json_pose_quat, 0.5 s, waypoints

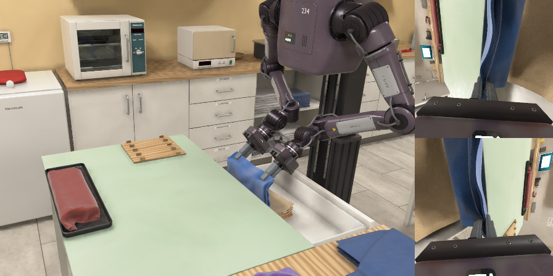R 274 -95 835, 77 0 -64, 64 0 77, 7. L 276 87 834, 77 0 -64, -64 0 -77, 7. Base. Camera 1023 1096 1482, -42 -83 -38, -89 45 2
{"right": {"position": [0.274, -0.095, 0.835], "rotation": [0.301, 0.641, 0.638, 0.301], "gripper": 0.007}, "left": {"position": [0.276, 0.087, 0.834], "rotation": [0.301, -0.640, 0.640, -0.300], "gripper": 0.007}, "base": [0.000, 0.000, 0.000]}

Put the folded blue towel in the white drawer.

{"right": {"position": [0.277, -0.096, 0.827], "rotation": [0.299, 0.643, 0.640, 0.297], "gripper": 0.005}, "left": {"position": [0.279, 0.087, 0.826], "rotation": [0.299, -0.641, 0.641, -0.299], "gripper": 0.005}}
